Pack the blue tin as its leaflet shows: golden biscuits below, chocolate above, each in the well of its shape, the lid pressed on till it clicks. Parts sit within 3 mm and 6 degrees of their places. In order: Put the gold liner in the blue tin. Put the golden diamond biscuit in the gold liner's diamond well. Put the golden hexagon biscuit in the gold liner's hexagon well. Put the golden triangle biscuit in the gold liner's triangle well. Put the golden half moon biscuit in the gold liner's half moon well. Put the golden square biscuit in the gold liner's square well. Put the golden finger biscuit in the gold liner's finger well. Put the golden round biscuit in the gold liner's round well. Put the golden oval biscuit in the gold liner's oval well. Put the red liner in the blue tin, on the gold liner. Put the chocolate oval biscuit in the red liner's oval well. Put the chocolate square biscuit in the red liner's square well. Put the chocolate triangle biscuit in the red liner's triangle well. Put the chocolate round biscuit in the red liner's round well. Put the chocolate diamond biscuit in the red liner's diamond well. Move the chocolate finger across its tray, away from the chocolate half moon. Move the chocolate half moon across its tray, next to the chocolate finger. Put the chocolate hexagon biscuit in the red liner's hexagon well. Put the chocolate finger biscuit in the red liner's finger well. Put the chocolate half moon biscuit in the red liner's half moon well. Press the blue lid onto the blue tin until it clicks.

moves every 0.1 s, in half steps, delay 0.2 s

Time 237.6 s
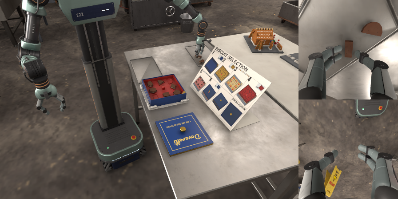C541 R378672428500600500589500545050t500466645i512533646m488533646e334633491 L589701612500600500443500418031t500525645i512477646m488477646e530589613

L497510499
L497502499
hold
hold
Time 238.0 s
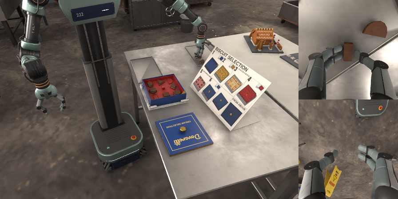C541 R378672428500600500589500545050t500466645i512533646m488533646e334633491 L589705611500600500443500418031t500525645i512477646m488477646e528596611

Lt500496500i500504500m500503500
Lt500489500i500510500m500510500
Lt500497500i500502500m500502500
L498498501t500499500i500502500m500501500
Lt500498500i500501500m500501500
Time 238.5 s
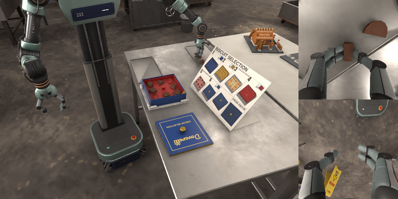C541 R378672428500600500589500545050t500466645i512533646m488533646e334633491 L589705612500600500443500418020t500519645i512482647m488482646e528595611

Lt500494498i500505499m500504499
Lt500494498
Lm500504499
hold
